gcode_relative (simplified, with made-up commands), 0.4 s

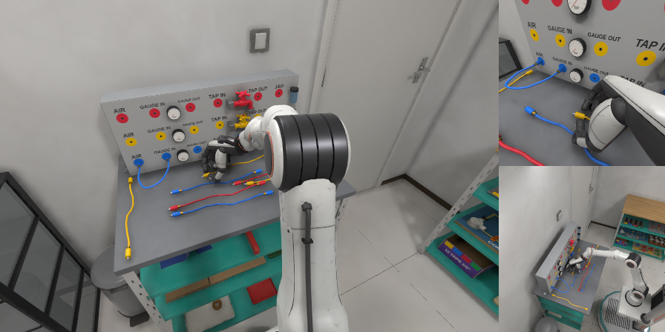R 701 0 2, -6 49 -87, 99 12 0, 11, tips 24 44 155, 24 90 157, 8 62 105, -14 58 93, -30 56 85. Base. Head -23 38. Camera 21 122 586, 72 -31 -62, -40 -92 0

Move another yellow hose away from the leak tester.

G91 G1 X0.4 Y0.5 Z-3.0
